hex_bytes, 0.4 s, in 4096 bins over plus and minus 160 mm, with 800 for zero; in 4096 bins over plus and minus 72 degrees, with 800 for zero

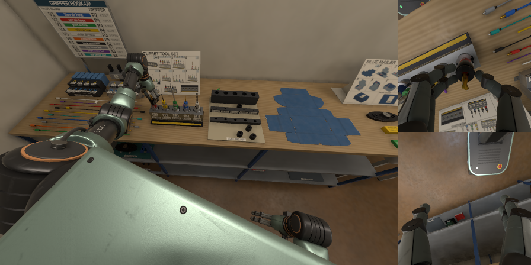R 307 690 -19, 0 100 1, -91 0 42, 126, tips 0 -75 146, 12 74 147, -12 74 147. L -286 570 616, 0 100 0, -86 0 50, 33, tips 0 28 145, 12 -24 146, -12 -19 146. Base. Head 24 57. Camera 737, 0 84 55, 100 0 0

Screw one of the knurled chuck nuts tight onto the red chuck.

8008008008008008000008008008008008008008008008008177FE8008017FD2F7BEB800800800800800800800800800800800800800800
